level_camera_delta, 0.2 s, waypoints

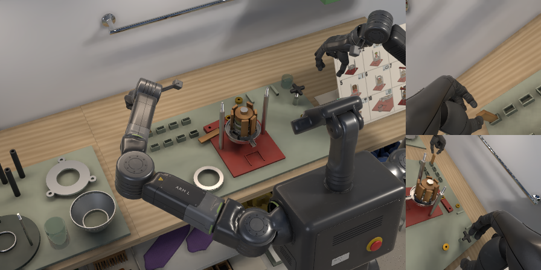R 381 1150 1311, 0 100 0, -82 0 58, 43, tips 15 18 124, 23 76 125, 6 76 125, -9 40 66, -21 39 59. L -197 1316 1284, 0 100 0, 43 0 -90, 8, tips 15 -31 124, 15 -63 125, 7 -43 74, -10 -40 66, -22 -39 60. Base. Camera 1434, -1 74 67, 100 1 0

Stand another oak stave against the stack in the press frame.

R500500500500500500499t500500500i500500500m500500500r500500500l499500500 L500511499500500500493t500496500i501504500m500501499r500500499l500500500 B500500500
